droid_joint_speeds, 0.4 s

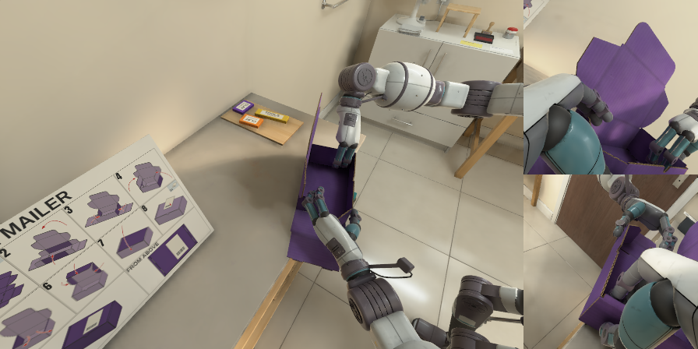R joints 81 33 -53 90 91 -86 -62, 702 -67 839, 0 0 -100, -31 95 0, 13, tips 22 45 150, 30 78 154, 6 79 154. L joints 29 51 -28 117 54 3 55, 639 136 862, 30 -92 -25, -92 -21 -34, 93, tips 21 -2 153, 30 -113 155, 9 -118 154. Torso joints 417. Base. Camera 581 588 1416, 38 -56 -74, -82 -58 2

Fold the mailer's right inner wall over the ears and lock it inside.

[0.00, 0.00, 0.00, 0.00, 0.00, 0.00, 0.00, 1.00, 0.001, 0.015, -0.003, 0.000, -0.007, -0.003, 0.000, -0.008, -0.001, 0.00, 0.00, 0.00, 0.00, 0.00, 0.00, 0.00, 0.24, 0.000, 0.000, 0.000, 0.000, 0.000, 0.000, 0.000, 0.000, 0.000, 0.000, 0.000, 0.000, 0.000]
